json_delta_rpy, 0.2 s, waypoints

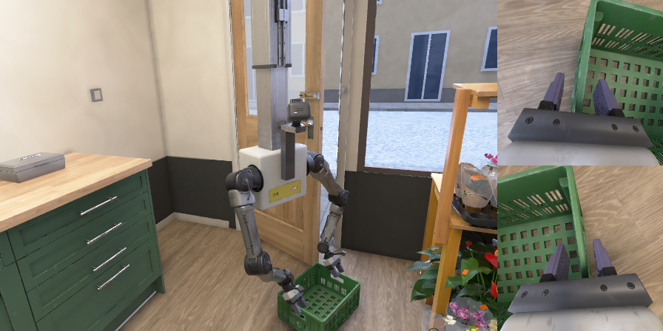R 200 -2 166, 64 10 -76, 15 -99 0, 41. L 137 381 166, 64 10 -77, 15 -99 0, 50. Base. Camera 1128 -937 1364, -78 55 -30, 58 81 -4

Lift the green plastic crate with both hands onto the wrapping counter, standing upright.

{"right": {"position": {"x": 0.3, "y": -0.8, "z": -2.5}, "rotation": {"roll": 0.1, "pitch": 0.2, "yaw": 0.1}, "grip": 0.40}, "left": {"position": {"x": 0.1, "y": -1.1, "z": -3.2}, "rotation": {"roll": 0.1, "pitch": 0.2, "yaw": 0.1}, "grip": 0.40}}
